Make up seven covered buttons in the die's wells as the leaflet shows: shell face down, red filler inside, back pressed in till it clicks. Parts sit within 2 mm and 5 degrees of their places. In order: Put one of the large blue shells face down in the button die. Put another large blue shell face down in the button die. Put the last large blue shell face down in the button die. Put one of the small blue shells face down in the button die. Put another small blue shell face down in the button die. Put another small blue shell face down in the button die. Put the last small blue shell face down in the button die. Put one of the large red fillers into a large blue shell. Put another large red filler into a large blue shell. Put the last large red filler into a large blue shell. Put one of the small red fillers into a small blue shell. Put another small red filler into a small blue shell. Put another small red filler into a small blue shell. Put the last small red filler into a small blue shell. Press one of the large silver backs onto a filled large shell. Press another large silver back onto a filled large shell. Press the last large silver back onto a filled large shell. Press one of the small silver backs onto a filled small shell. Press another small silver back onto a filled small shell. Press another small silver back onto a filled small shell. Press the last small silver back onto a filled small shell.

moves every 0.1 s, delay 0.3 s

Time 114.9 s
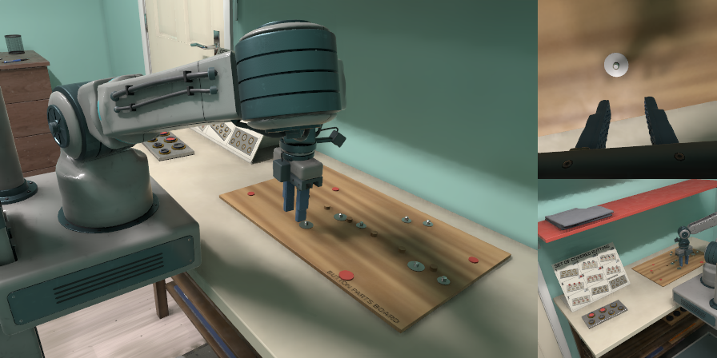C525 R516608437499600500545500410037e504521358

R529508453499509500500e478507478
R526510459500509500500e483508483
R519510468500507500500e488507488
R513507479500505499500e493505493
R507504488
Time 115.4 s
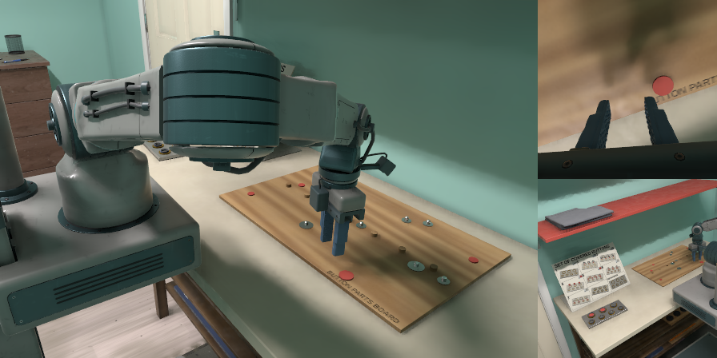C525 R531610412500600500531500405037e489523342

hold
R501501499499500500500
hold
hold
R499505500
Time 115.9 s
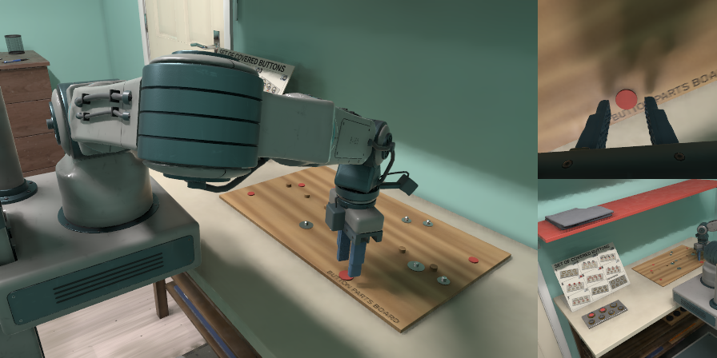C525 R536613403500600501525500403037e485525338

R498510500
R499512501
R499510501
hold
R500502500
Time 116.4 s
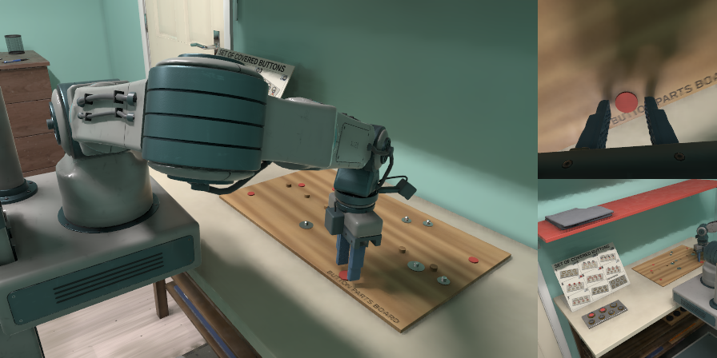C525 R536616403500600500525500403037e486526339

hold
hold
R500500500500500500487
hold
hold
hold
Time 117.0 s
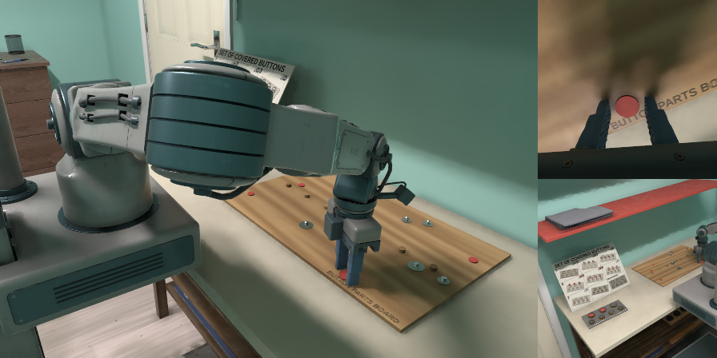C525 R535618404500600500525500403037e486527339

R500499500
R500494500500500500497
R500488502e498496500
R499482510500498500500e501493503
R497480522500496500500e508491509
R495482537500494500500e518490518
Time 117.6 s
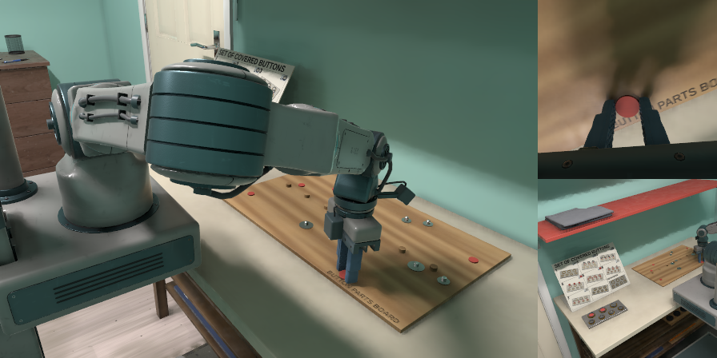C525 R535618404500600500525500403026e486527339

R493487548500492500500e527493526
R490493555500491500500e532497531
R488498558500491500500e535500537
R486500559500491500500e535502541
R485500558500491500500e533503543
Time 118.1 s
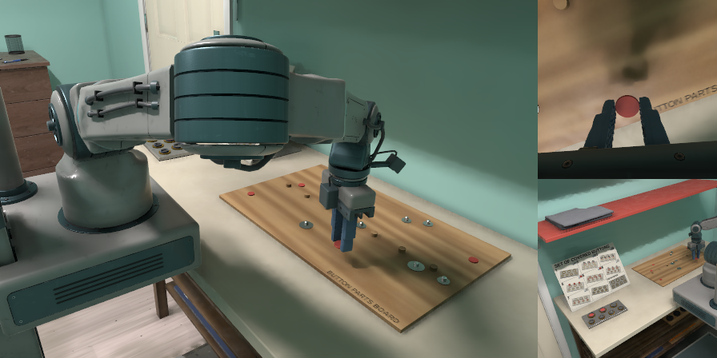C525 R534609417500600500533500405026e493523345

R483500558501491500500e530503544
R481500557501492500500e528504548
R479500557501492500500e525503549
R478499556500491500500e522502551
R476499555500491500500e519503553
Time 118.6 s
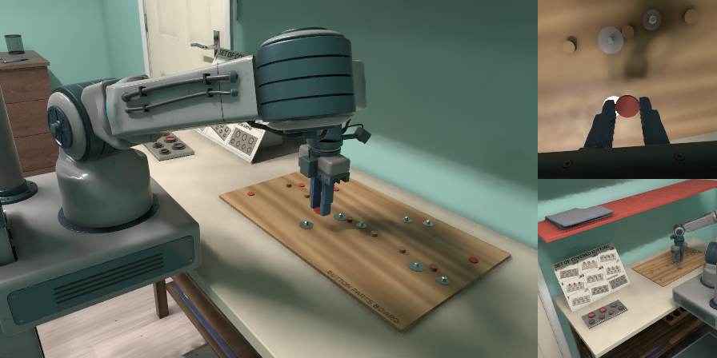C525 R527608447500600500547499412026e510523366

R473500554500491500500e516504554
R471500552501491501500e512504554
R470500551501491500500e509505553
R468500551501492500500e505505556
R466500550500491500500e502505557
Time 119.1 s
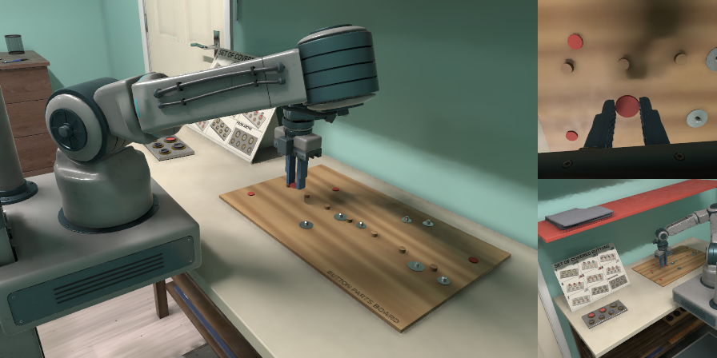C525 R516608477500600499560499420026e522525393

R464499548500491500500e498504556
R462499547501491500500e495505554
R460500545501491500500e491505555
R459500544500492500500e488505554
R458500543500492500500e484505554
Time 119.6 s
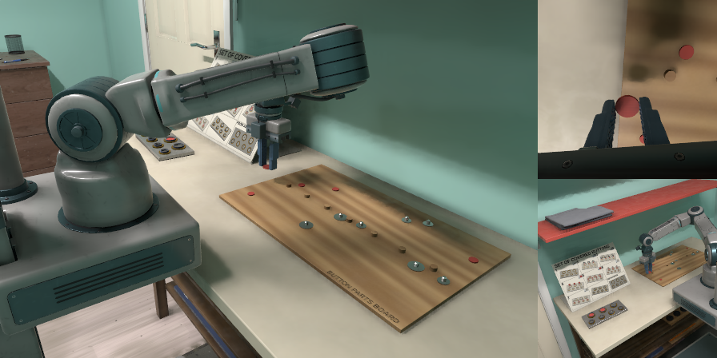C525 R502608500500600499571500430026e524527422

R456500542501491500500e482505550
R455499540501491500500e479505549
R454499538500491500500e476504547
R452499536500491500500e472505547
R451500535501491500500e470505544
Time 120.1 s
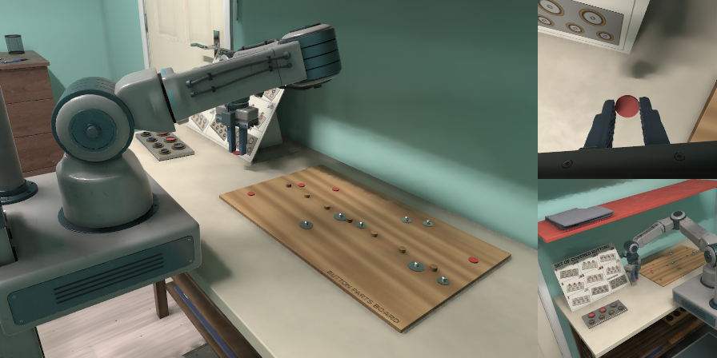C525 R479608526500600500582500443026e518530451

R450500534501492501500e468507542
R450501532501492501500e466507540
R452502528500491500500e466509536
R458503524500491500500
R467505518501493500500
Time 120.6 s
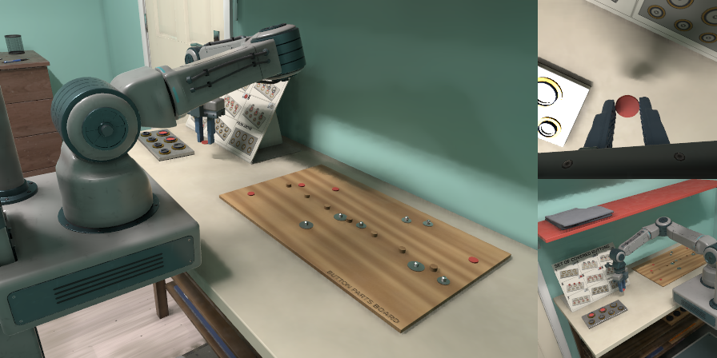C525 R455608545500600500590500456026e503532475

R477506512501496500500
R488506506
R497507502
R501506500
hold
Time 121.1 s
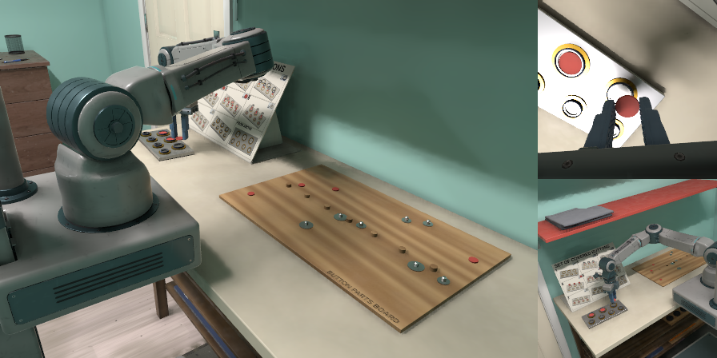C525 R435610557500600500595500468026e488536490

hold
hold
R499504500
R499508501
R499509501e500508501
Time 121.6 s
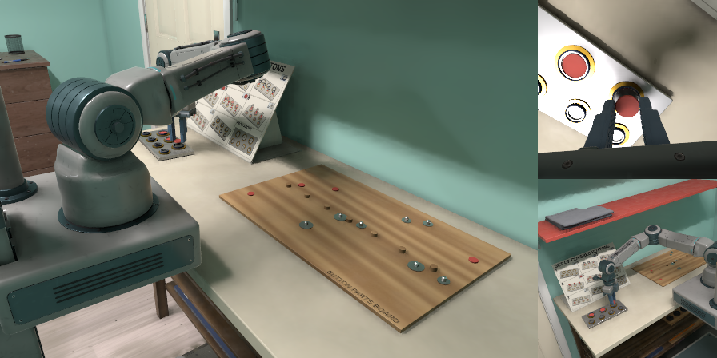C525 R435613558500600500595500468026e488537490

R500505500
R501502500
hold
R500500500
hold
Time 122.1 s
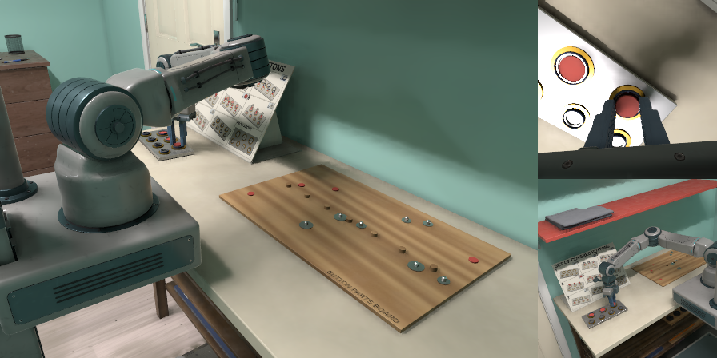C525 R434616558500600500595500468026e487539491

R500500500500500500509
R500500500
hold
hold
R500499500
R500494500
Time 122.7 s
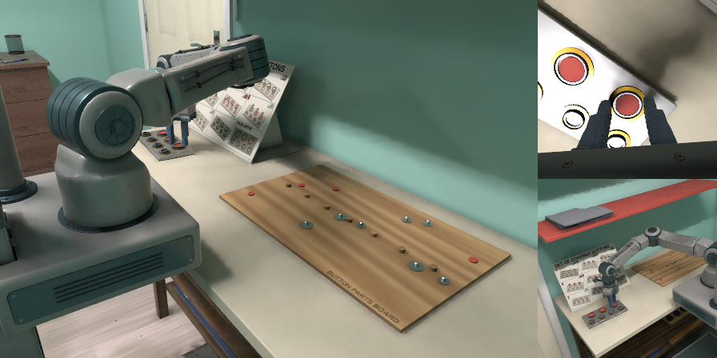C525 R434616558500600500595500468035e487539491

R501488498
R507485491500501500500
R515485482500502500500e518491485
R524488472500503500500e528489475
R529492464500504500500e533490469
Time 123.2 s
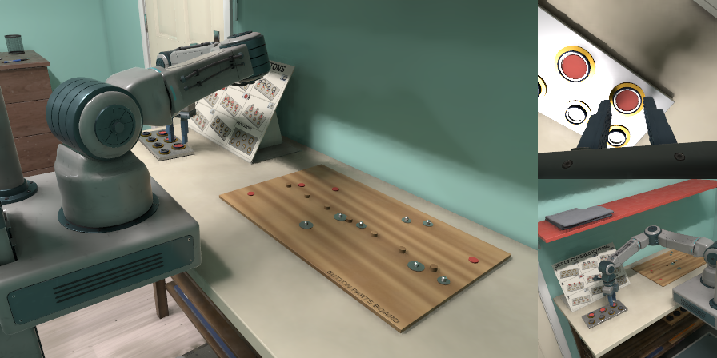C525 R434613558500600500595500468035e488538490

R533496459500505500500e535489463
R534499457499505500500e534492461
R535500457499505500500e532494459
R534500457499504500500e530493456
R535500457499504500500e527492454
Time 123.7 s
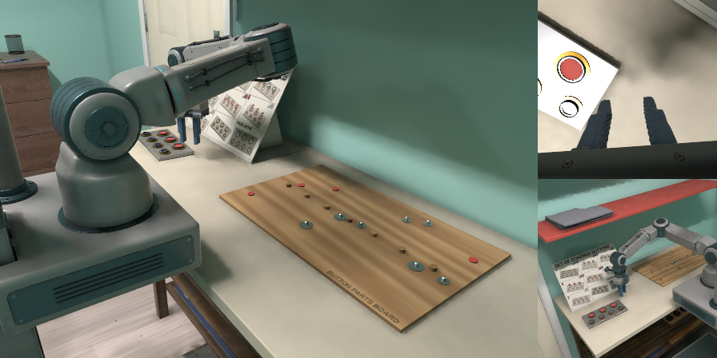C525 R448608541500600501593500462035e501532477

R535500457499504500500e525493452
R535500457500505500500e523494449
R534501457500505500500e520495448
R534501457499505500500e516496448
R534501457499504500500e513494445
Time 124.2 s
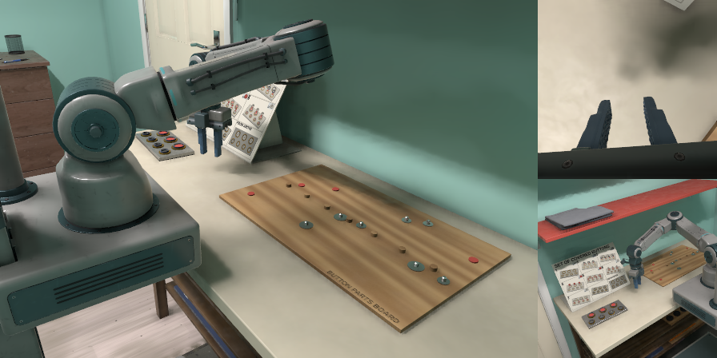C525 R465608518500600500589500455035e516528454

R534504457499504500500e510497445
R533508458499505500500e507500447
R530511463499505500500e504503454
R525512469500504500500e502503459
R518509478500503500500e500502472
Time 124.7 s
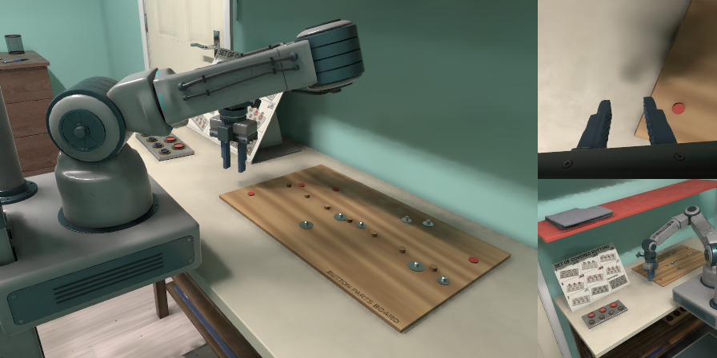C525 R482609495500600500585500448035e524526425

R511506486e500502482
R505503494
R502501498500501500500
R501500500
hold
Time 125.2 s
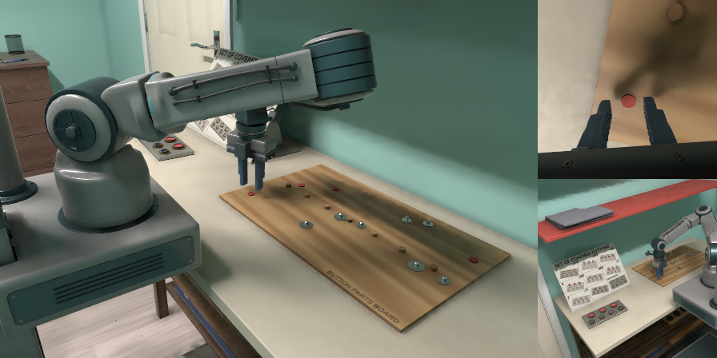C525 R492614483500600500582501443035e524527407

R500500500500500499493
R499502500
R498505499
R498509499
R499511499
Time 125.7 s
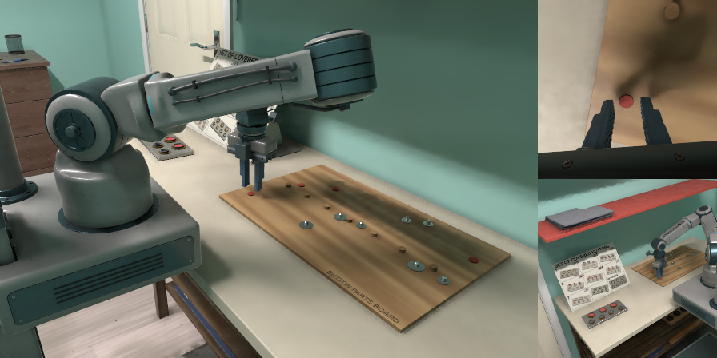C525 R492614483500600500582500443028e524527406

R499508500
hold
hold
R500500500
R500500500500500500487
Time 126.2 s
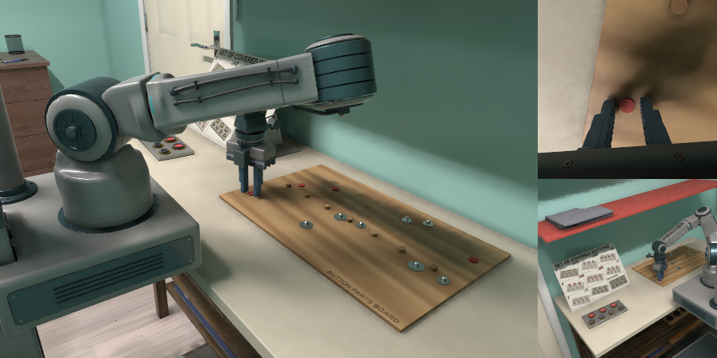C525 R491618483500600500582500443028e525529407

hold
hold
hold
R500499500
R500494500500500500497
R499488501e499496498
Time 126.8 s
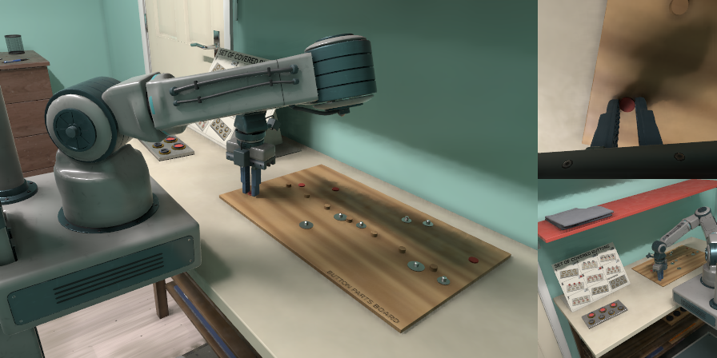C525 R491618483500600500582500443017e525529407

R494483507500499500500
R486481515499498501500
R477482526499497500500
R469487534500497500500e497496546
R464493540501497500500e495502554
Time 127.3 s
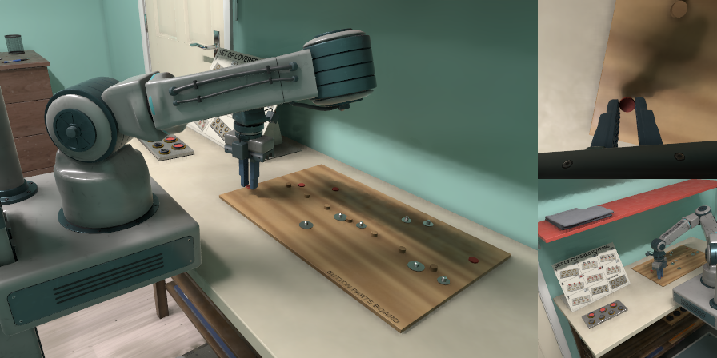C525 R490613484500600500582500443017e525528408

R463497542500497500500e492506559
R462499542500496500500e488504559
R461500542e484504557
R461500542501497500500e481505555
R461500543501496500500e478506553
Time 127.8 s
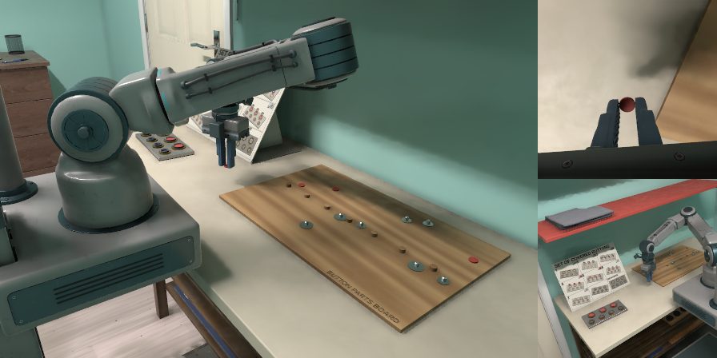C525 R475608501500600500585500447017e522526432

R462500543500496500500e475506551
R462499542500497500500e472507548
R461499542501497501500e470507545
R461500542501496501500e467507543
R462500543501496500500e464508542
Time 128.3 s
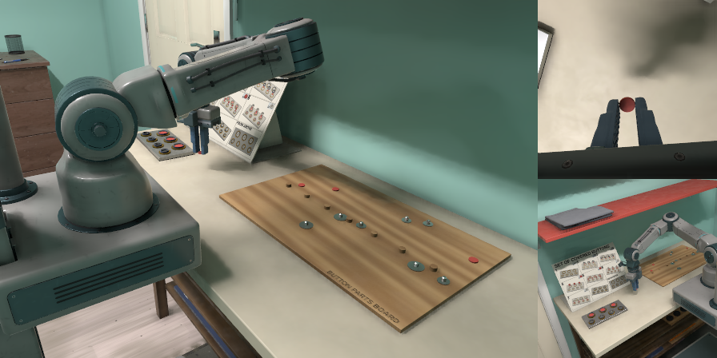C525 R454608526500600499588499453017e512528461

R462499543501497500500e462509539
R461499543501497500500e459509537
R461499542501496500500e456508535
R462499543501496500500e455510532
R462499543501497500500e451510530
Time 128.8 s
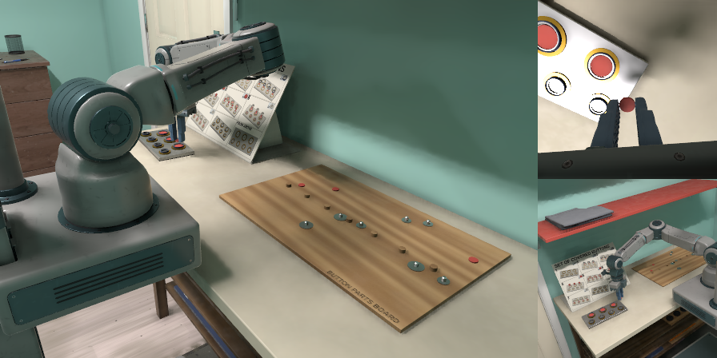C525 R435608548500600500591500458017e495532483

R462500543501497500500e448511527
R462500542501497500500e445511524
R465501539501497500500e445513520
R469503535501497500500
R476505527501497500500
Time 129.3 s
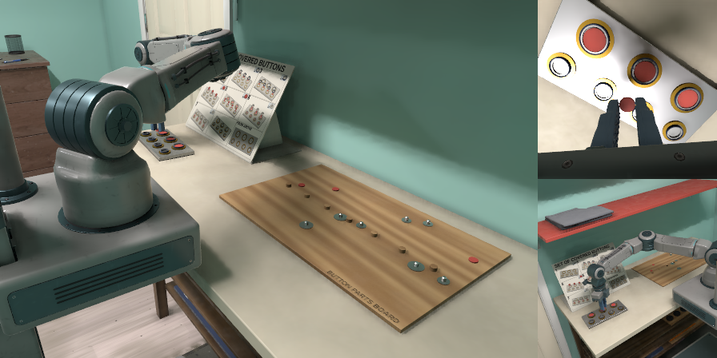C525 R415608571500600499593500464017e470538500

R484506519
R493507510501499500500
R498507504
R501506500
R501503500
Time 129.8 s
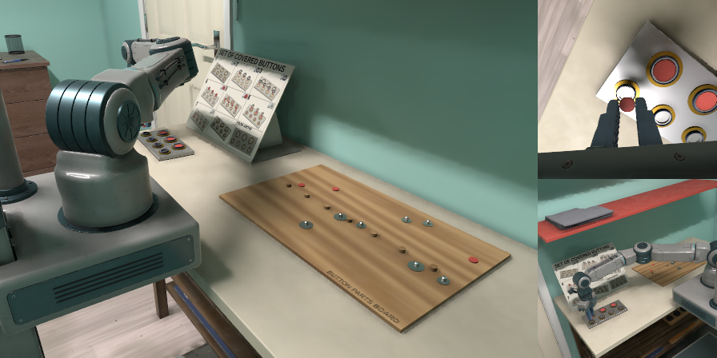C525 R403610585500600499595499468017e445543508

hold
hold
hold
R500505499
R500509499
R500509499
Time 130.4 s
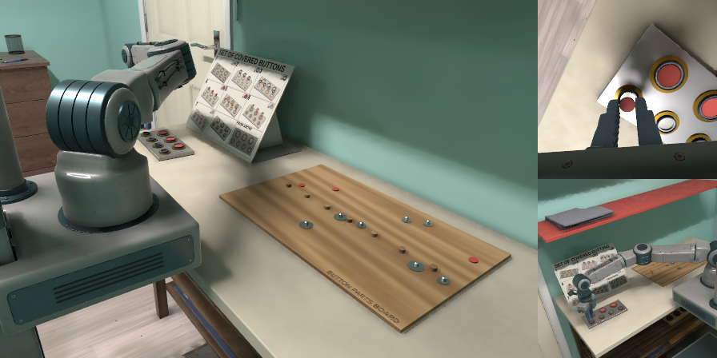C525 R403613585500600500595500469017e444545508

R501505500
hold
hold
R500500499
hold
